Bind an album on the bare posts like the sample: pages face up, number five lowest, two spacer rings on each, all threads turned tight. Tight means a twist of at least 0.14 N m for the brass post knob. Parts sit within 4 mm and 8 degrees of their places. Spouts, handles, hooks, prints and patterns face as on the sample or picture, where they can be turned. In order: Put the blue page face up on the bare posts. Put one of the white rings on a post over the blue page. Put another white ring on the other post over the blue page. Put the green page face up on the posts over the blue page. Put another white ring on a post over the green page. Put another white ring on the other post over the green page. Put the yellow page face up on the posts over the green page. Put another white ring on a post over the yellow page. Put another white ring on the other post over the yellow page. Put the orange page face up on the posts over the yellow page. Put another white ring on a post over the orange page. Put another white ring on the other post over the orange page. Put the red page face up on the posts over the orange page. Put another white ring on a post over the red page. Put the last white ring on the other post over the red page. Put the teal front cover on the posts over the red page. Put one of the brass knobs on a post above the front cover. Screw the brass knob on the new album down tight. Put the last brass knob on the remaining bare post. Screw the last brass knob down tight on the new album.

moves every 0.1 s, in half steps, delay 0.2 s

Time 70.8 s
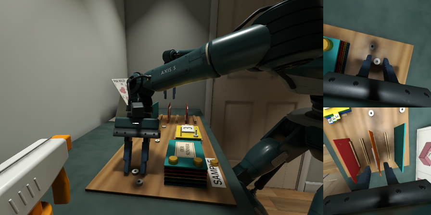C512 R511531451499600500401499514034e571467495 L484560331495593463401500514020e547488311

L500496502
L508478510500506500500e496478490
L517458524500514500500
L531444541500520500500
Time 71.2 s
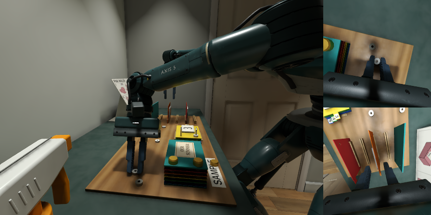C512 R511531451499600500401499514034e571467495 L485558332494593463401500516015e547486310

L542442559500524500500
L552452571500528500500
L560464580500528498500
Re500500500 L564472582500528498500e497476520
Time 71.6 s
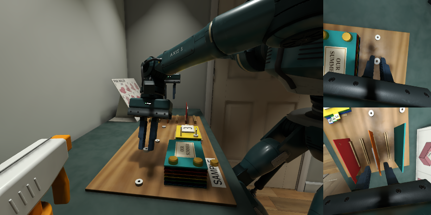C512 R511531451499600500401499514034e571467495 L493547343487593465405500533015e546478306

L564476584500526500500e499474526
L564490584500528500500
L560502582500526500500
L550510569500522498500
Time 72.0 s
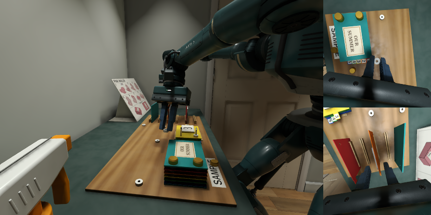C512 R511531451499600500401499514034e571467495 L507542361481593468414500551015e546474311

L539514553500516500500
L521510529500510500500
hold
hold
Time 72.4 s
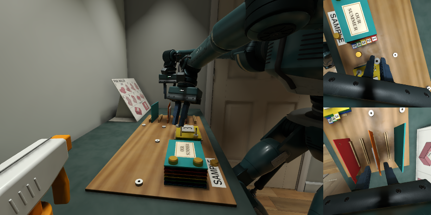C512 R511531451499600500401499514034e571467495 L515544372477592470421500562015e546475318

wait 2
R502508500 L502502504
R502520500 L506502510
R500538500 L511504520
R500552500 L513504524
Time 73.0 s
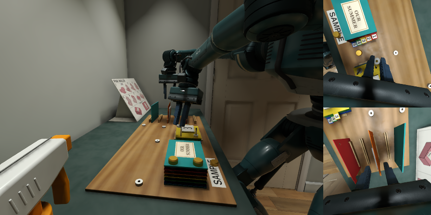C512 R511532451499600500401499514034e571468495 L515544373477593470421500562015e546475319

R502562500 L509508518
R502564500 L504514508
R500552500 L502528502
R500534500500500500466 L500536500
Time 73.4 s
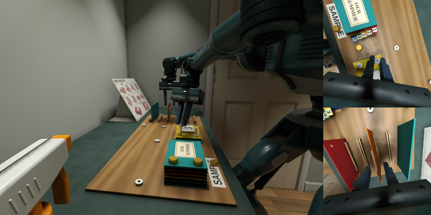C512 R511543451499600500401499514034e569470495 L518545377477593470421500562015e546477322

R500516500 L500536500
R500506500 L500532500500500500513
L500518500
L500506500
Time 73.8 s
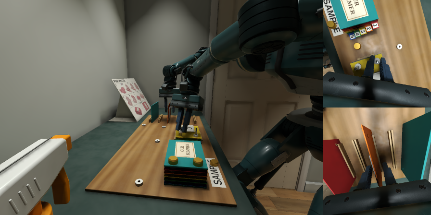C512 R511550451499600500401499514020e567471494 L518553377477593470421500562015e547481323

hold
L500496500502500500500
L500478504510500504500
L502458506520500511539e495470460
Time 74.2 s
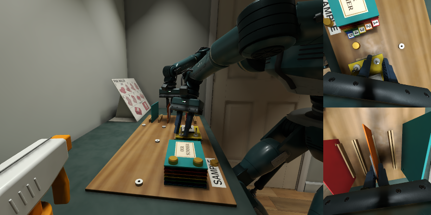C512 R511550451499600500401499514008e567471494 L518554377477593470421500562028e547481323

Re502504502 L510444510528500513500e493464450
R502498500 L518440514530500515500
R502486500 L522440517530500515500
R502466498 L524436517530498515500
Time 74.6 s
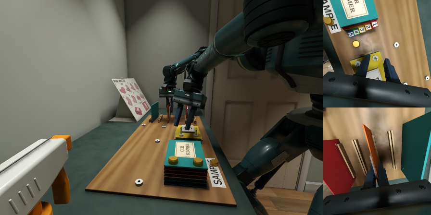C512 R511550451499600500401499514008e568471494 L519545379470594484422485561045e546475313

R506450488498502494500 L524436515532498515500
R511440476494506486500 L524436517532500515500
R519436459493510476500 L524436517530500515500
R524436447489512468500 L524436517530500515500
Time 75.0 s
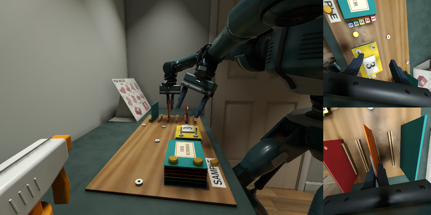C512 R512542449502600499401502515008e568470494 L524532382459591506424463554067e546471303

R526442441489514464500e461472473 L522440515528500513500
R528448437489516464500 L520446513526500513500
R528458431489514466500 L516460510520500509500e505490482
R528468427487514466500 L510474506512500506500e502492488
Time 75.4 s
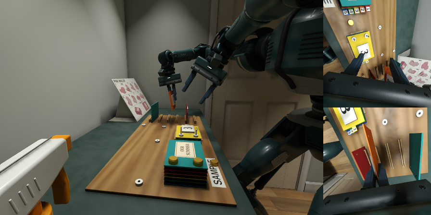C512 R517529437524596490406526523008e560465489 L529518385450583524429445544067e548468297

R528480421487514466500 Le502492498
R528488419487516464500 L500498502
R526490417487516464500
R526490415487514466500
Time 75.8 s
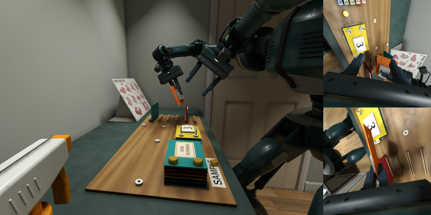C512 R523523421546586478419551528008e552464482 L531514387447579530431439540067e548467296

R526492417489514468500e463504461
R522492423491514470500e469506465
R516492442493510478500
R511496464494506486500
